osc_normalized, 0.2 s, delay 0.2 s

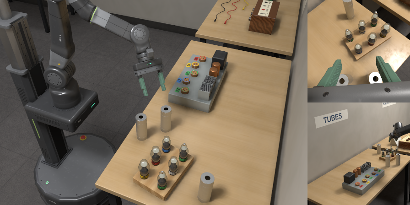R 581 -55 288, 45 -40 -80, -67 -74 0, 68. Base. Camera 939 -892 1029, -30 69 -66, 92 39 -1

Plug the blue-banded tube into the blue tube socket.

[-0.001, -0.002, -0.110, 0.000, 0.000, 0.000, -0.23, 0.000, 0.000, 0.000]
